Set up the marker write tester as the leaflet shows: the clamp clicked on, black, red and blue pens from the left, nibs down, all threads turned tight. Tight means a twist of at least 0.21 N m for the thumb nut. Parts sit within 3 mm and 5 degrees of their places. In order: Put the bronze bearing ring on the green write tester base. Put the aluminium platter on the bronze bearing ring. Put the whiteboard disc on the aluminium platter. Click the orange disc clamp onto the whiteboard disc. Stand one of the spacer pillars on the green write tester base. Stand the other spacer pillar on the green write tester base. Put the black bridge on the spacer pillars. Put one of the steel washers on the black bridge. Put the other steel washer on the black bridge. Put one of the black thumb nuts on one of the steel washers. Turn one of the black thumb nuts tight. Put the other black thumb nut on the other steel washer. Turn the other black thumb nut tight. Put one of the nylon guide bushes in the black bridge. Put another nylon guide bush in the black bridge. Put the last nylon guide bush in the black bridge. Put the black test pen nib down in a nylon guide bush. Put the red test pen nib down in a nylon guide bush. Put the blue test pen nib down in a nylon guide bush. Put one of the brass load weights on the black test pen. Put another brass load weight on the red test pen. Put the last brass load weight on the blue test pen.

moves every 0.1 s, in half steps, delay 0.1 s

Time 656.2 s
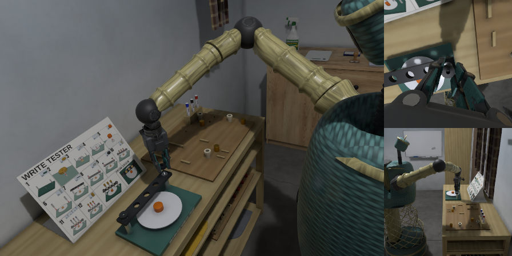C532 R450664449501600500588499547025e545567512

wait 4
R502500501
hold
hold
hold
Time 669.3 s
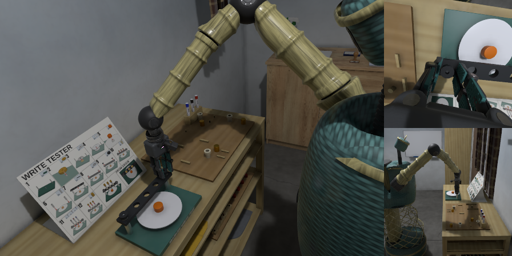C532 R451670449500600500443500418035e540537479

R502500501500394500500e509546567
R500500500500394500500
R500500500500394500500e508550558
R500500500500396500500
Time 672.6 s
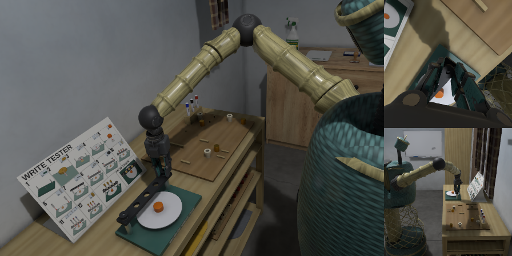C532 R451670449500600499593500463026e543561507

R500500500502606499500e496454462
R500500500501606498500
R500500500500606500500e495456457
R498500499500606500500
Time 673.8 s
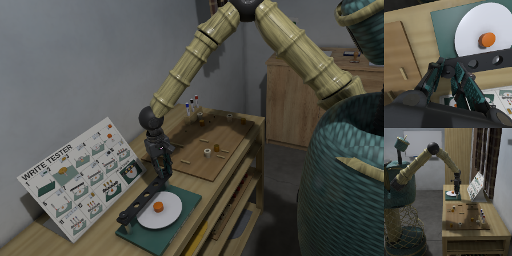C532 R451670450500600500407500464026e539533471

R499500496500604500500
R499500496500606500500e483474415
R499500496501602498500
R499500496501578498500
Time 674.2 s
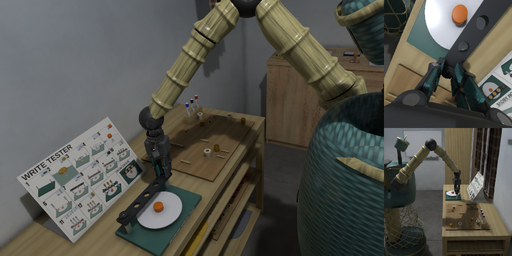C532 R451670450500600500405500532026e536528457

R499500496500550500500
R499500496500524500500
hold
R499500496500500500500
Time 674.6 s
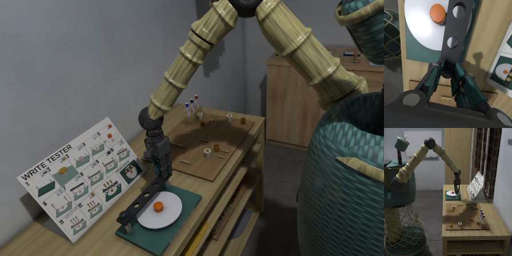C532 R451670450500600500421500561026e534526447

hold
R500500500500500500500
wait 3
R500500500500500500500
hold
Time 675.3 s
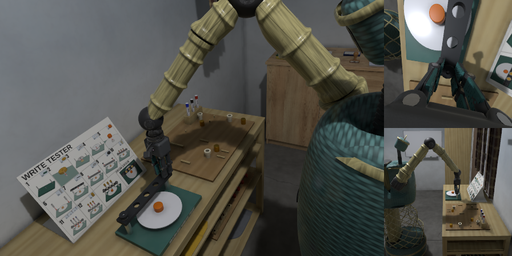C532 R451670450500600500421500562026e534526446

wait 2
R500500500500496500510
R499500498500476500509
R499500496500452500500
R501500498500426500500e511512561
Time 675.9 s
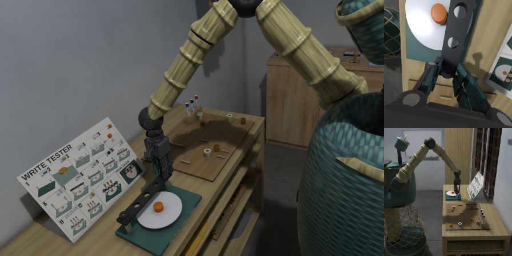C532 R451670450500600500417500556036e534526448

R500500500500406500500
R499500502500396500500e516524587
R499500502500394500500
R502500501500394500500e515534585
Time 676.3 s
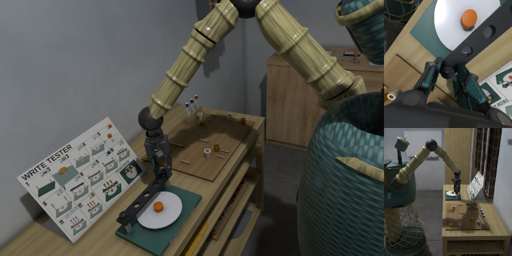C532 R451670449500600500400500493035e537530463

R500500500500396500500
R500500500500396500500e513540578
R500500500500396500500
R500500500500394500500e510546571
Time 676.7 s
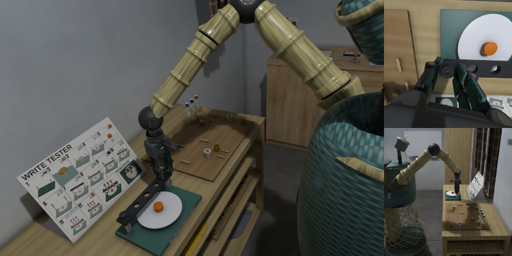C532 R451670449500600500436500423035e540538480

R500500500500394500500
R500500500500394500500e509548560
R500500500500396500500
R500500500500394500500e507548552
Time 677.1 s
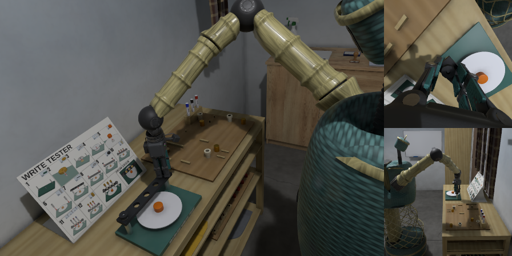C532 R451670449500600500520500402035e542550497

R500500500500394500500
R500502500500394500500e505548543
R500500500500394500500
R502500501500394500500e505544535
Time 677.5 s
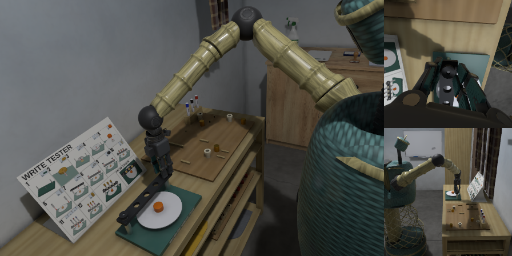C532 R451670449500600500585500447035e543560506

R500500500500396500500
R501502498500394500500e503542530
R500500500500394500500
R500500500500394500500e502538523
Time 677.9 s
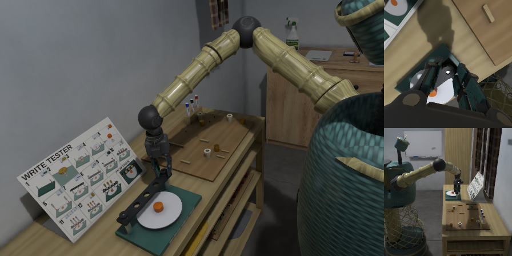C532 R451670449500600500599500513035e543567511

R500500500500394500500
R500500500500394500500e503536521
R501500498500398500500
R500502500500422500500
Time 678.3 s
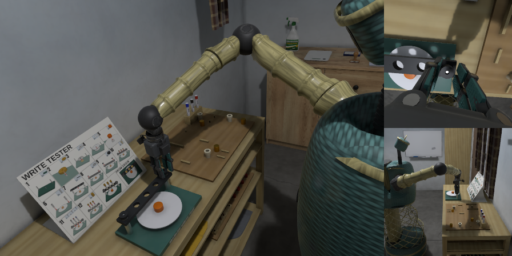C532 R451670449501600500552500586035e544576516

R500500500500450500500e502518509
R501498498500476500500
hold
R500500500
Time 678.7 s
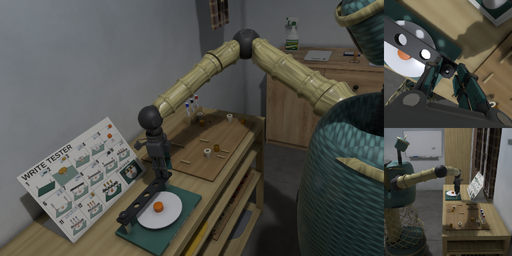C532 R451670449501600500522500598035e544579517

R500500500500500500500
hold
R500500500500504500487
R501500498500522500500
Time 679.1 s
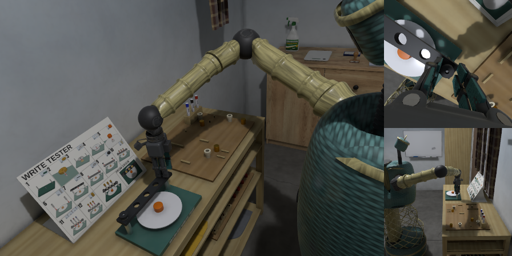C532 R451670450501600500522500598035e544578517

R501500498500546500500
R499500502500574500500e500480492
R499500502500596500500
R499500502500606500494e500468484
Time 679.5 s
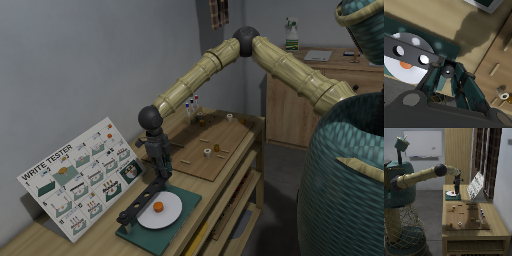C532 R451670449500600499559500580026e544574515

R499500502502606501500
R499500502502606499500e498464477
R500500500501608498500
R500500500500608500500e496462474
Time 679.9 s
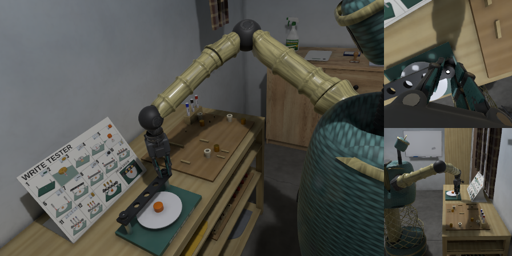C532 R451670449500600499599500514026e544566511

R500500500501608498500
R500500500501606498500e497456466
R500500500501606498500e495456464
R500500500501606498500
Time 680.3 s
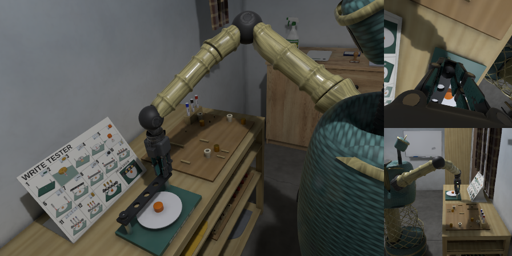C532 R451670449500600499584500446026e543560506

R500500500501606498500e493452455
R500500500502606499500e494456453
R498500499502606499500
R498500499500606500500e492452442
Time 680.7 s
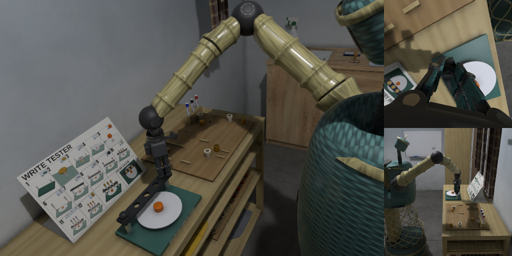C532 R451670449500600499520499402026e542550497

R498500499500606500500
R498500499500606500500e491452433
R499500498502606501500e489456431
R499500498502606499500
